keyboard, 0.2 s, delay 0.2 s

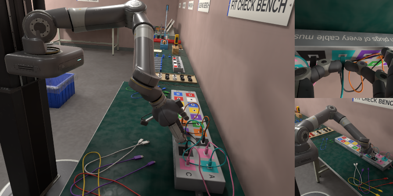R 165 454 721, 59 80 13, -4 -14 99, 5, tips 0 -17 158, 30 95 176, 0 11 160, -30 95 176. Base. Camera 1280, 2 39 92, 100 -6 0

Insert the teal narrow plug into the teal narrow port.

> x5
